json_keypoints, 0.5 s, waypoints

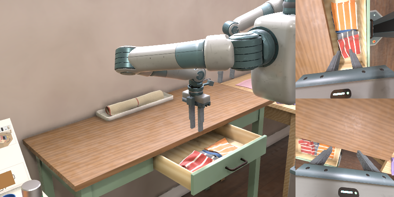R 531 -260 1069, 5 4 -100, 10 -99 -3, 104. L 411 96 937, 0 -4 -100, -100 0 0, 37. Base. Camera -589 1182 1622, 73 -59 -34, -64 -77 -4
{"right": {"points": [524.5, -264.5, 1188.8, 524.2, -198.6, 1070.9, 537.1, -321.7, 1067.1]}, "left": {"points": [411.1, 100.4, 1056.9, 382.5, 95.7, 937.0, 439.4, 95.9, 937.0]}, "base": [0.0, 0.0, 0.000]}

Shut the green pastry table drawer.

{"right": {"points": [529.7, -312.1, 1197.0, 528.9, -246.8, 1076.9, 550.7, -375.8, 1077.9]}, "left": {"points": [328.9, 26.0, 1023.0, 304.5, 25.9, 902.9, 354.4, 25.4, 903.1]}, "base": [-0.1, 0.0, 0.000]}
